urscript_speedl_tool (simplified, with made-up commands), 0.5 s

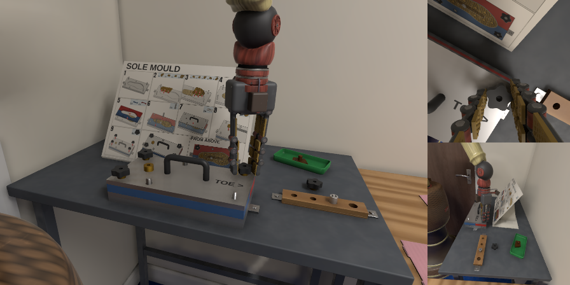R 75 242 518, 0 100 0, 96 0 27, 33. Camera 320, 1 35 94, 100 -3 0

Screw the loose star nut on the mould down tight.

speedl(in_tool([0.000, 0.001, 0.000, 0.01, 0.00, 0.05]), a=5)
rq_move(170)
